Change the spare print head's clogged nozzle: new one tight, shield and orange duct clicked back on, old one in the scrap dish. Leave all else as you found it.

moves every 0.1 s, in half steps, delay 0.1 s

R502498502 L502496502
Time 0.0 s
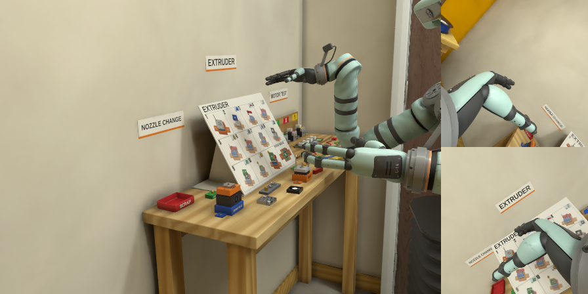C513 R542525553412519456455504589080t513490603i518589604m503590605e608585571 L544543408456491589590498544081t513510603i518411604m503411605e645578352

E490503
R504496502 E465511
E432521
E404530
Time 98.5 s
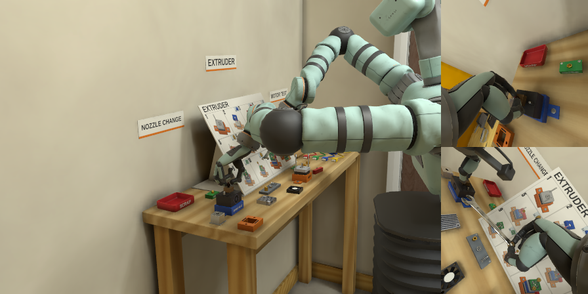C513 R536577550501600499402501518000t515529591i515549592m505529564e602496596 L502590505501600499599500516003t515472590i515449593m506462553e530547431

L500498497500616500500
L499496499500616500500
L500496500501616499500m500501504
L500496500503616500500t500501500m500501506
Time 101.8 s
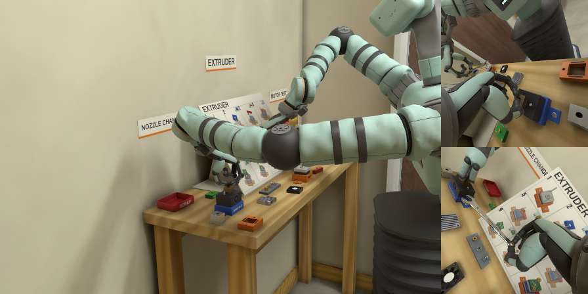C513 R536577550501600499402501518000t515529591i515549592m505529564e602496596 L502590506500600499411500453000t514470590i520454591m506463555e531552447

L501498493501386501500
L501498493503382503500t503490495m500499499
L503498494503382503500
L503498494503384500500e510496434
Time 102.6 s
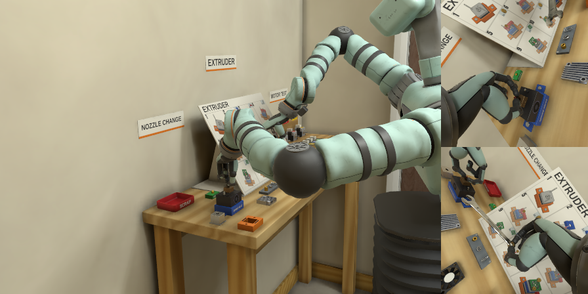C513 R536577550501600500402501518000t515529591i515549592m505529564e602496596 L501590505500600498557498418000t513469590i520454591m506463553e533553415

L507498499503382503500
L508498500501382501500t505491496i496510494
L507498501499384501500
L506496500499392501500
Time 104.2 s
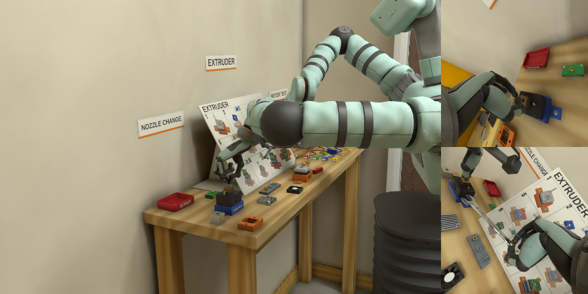C513 R536577550501600499402501518000t515529591i515549592m505529564e602496596 L502586504500600500594500533000t518469591i517453592m506463552e530538437

L500486497500520500500t500491495i501510494
hold
L503496500500502500500
hold
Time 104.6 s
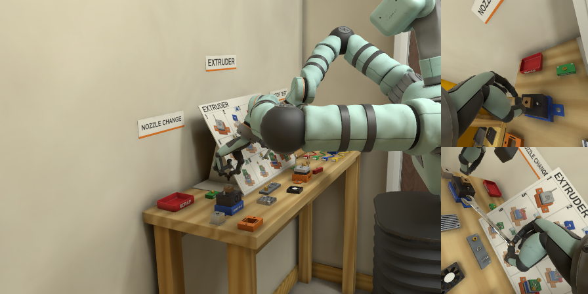C513 R536577550501600500402501518000t515529591i515549592m505529564e602496596 L502584504500600499598501518000t518470591i516453592m506463552e529539434

hold
L497488500499510501500
L490478501497524503500t499491495e500516489
L484484504494536506500
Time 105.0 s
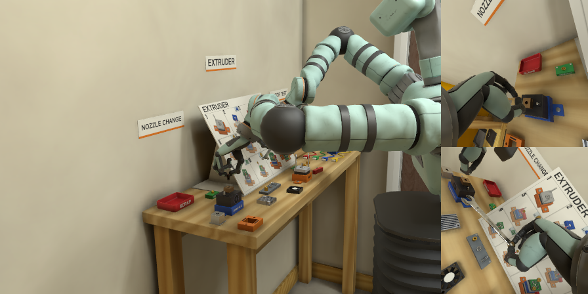C513 R536577550501600499402501518000t515529591i515549592m505529564e602496596 L502583505499600499599501514000t518470591i516453592m506463552e529540433

L482494504493544507500
L480498506494546508500
L480500506494546508500
L480500503493548507500
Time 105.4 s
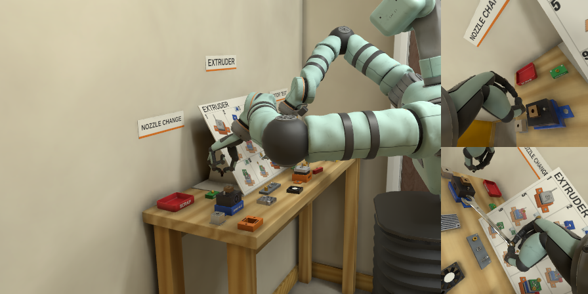C513 R536577550501600499402501518000t515529591i515549592m505529564e602496596 L497581506494600495598505483000t518470591i516453592m506463552e530545429

L480500503493548507500
L480500506496548507500
L480500506496546507500
L480500503493546507500
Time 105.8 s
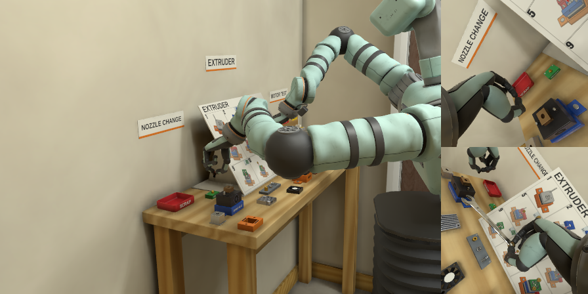C513 R536577550501600500402501518000t515529591i515549592m505529564e602496596 L492582507486599494585508448000t518470591i516453592m506463552e530549424

L482500504493548507500
L480500506494548508500t498491495
L479500504494548508500
L480500503493548507500
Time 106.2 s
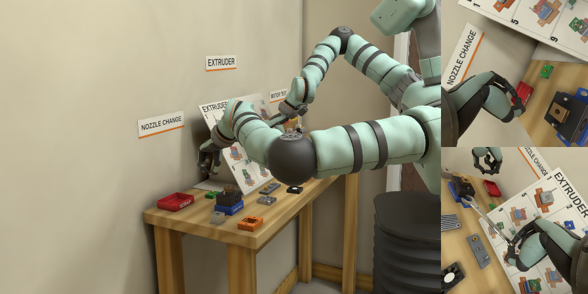C513 R536577550501600500402501518000t515529591i515549592m505529564e602496596 L486583508478597495557509418000t517470591i516453592m506463552e531551421

L482500504493548507500
L480500506494546508500
L479502507494546508500
L477506506493548510500
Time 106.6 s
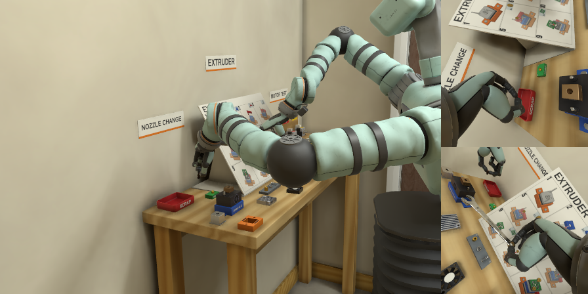C513 R536577550501600500402501518000t515529591i515549592m505529564e602496596 L481583510472596499528507404000t517470591i516453592m506463552e531552422

L475508508491548511500
L467520515493544513500
L460532522496540516500
L460546528498528518500
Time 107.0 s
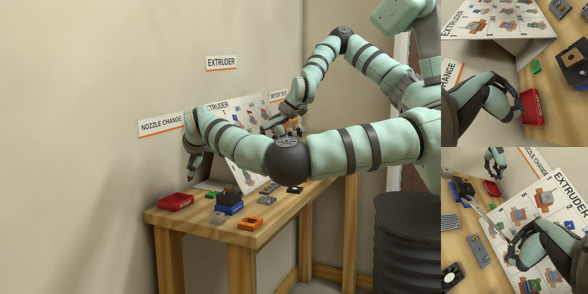C513 R536577550501600500402501518000t515529591i515549592m505529564e602496596 L474586512466594505493503400000t517470591i516453592m506463552e531555431

L463554531500512520500
L473544524501504516500
L484526515500500511500
L494510508
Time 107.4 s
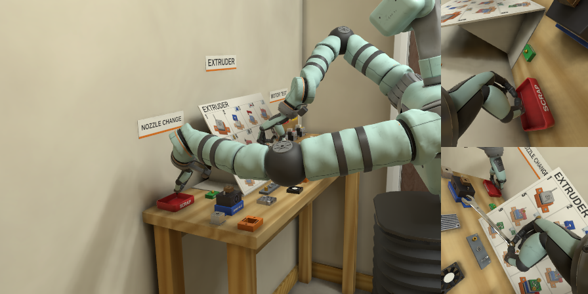C513 R536577550501600500402501518000t515529591i515549592m505529564e602496596 L465598519457590510479501402000t517470591i516453592m506463552e532559444

hold
hold
hold
L503508497
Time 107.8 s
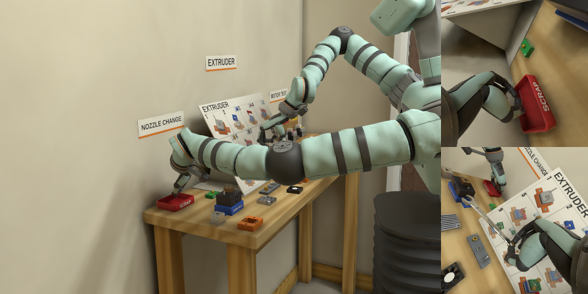C513 R536577550501600500402501518000t515529591i515549592m505529564e602496596 L464599520454588509480500402000t517470591i516453592m506463552e533559446

L503518497
L504518499501502501500
L506514497
L506506497
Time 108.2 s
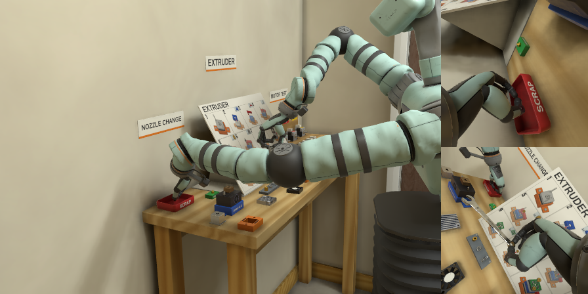C513 R536577550501600500402501518000t515529591i515549592m505529564e602496596 L464603520454588510479500402000t517470591i516453592m506463552e533561447

Lt498491494i501510493
hold
hold
Li497507496
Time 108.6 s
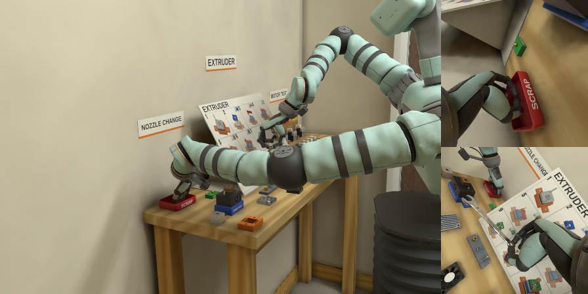C513 R536577550501600500402501518000t515529591i515549592m505529564e602496596 L464604520454588510479500402000t513469591i521455591m506463552e534562447

Lt503494497i497503499
Lt503498499i498501500m500500501
Lt502503501i497495502m500501505
Lt502508502i498490502m500501508
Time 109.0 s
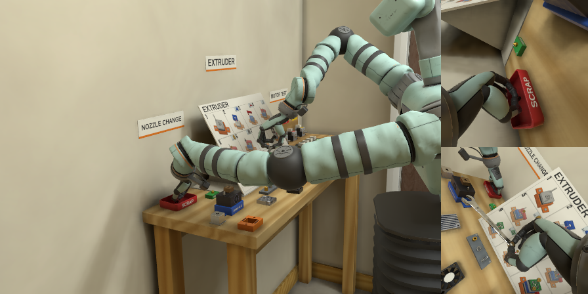C513 R536577550501600500402501518000t515529591i515549592m505529564e602496596 L464604520454588510479500402000t513466588i517458589m506463553e534562447

Lt501508502i498489502m500500507
Lm499500505
hold
Lm500500502
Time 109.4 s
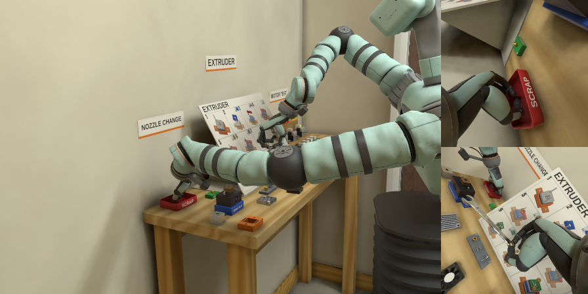C513 R536577550501600500402501518000t515529591i515549592m505529564e602496596 L464604520454588510479500402005t515473590i515447592m505463561e534562447

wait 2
L503494497
L503478497
L504456499500498497500
L516450504501490493500
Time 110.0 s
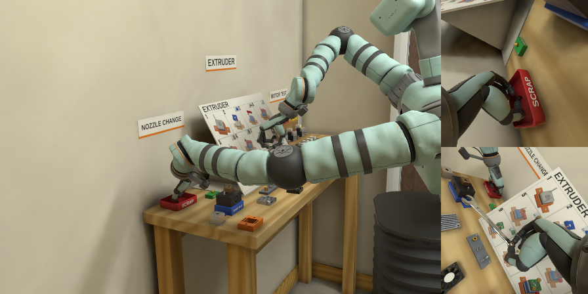C513 R536577550501600500402501518000t515529591i515549592m505529564e602496596 L464602520454588510479500402007t515475591i515446592m505463562e533561446

L528454511501482487500
L534470514502476482500
L537486517503472480500
L538494519503472480500
